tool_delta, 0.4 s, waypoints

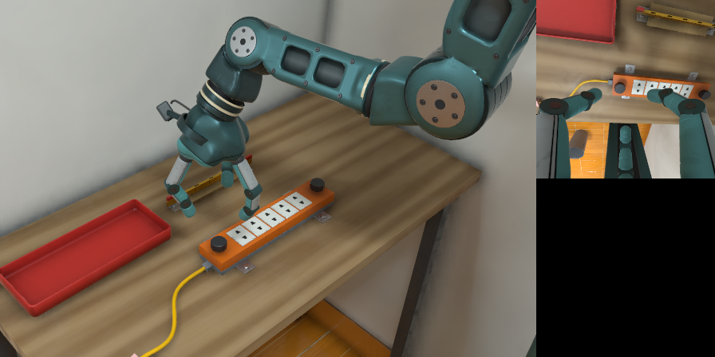R -35 609 740, 10 99 4, 92 -11 37, 74, tips 0 -48 153, 38 22 153, -38 22 153. Base. Camera 733, 3 61 79, 100 -5 0

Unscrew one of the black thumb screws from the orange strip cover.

R497492536499501499472t500515500i487493500m513493500 B500500500
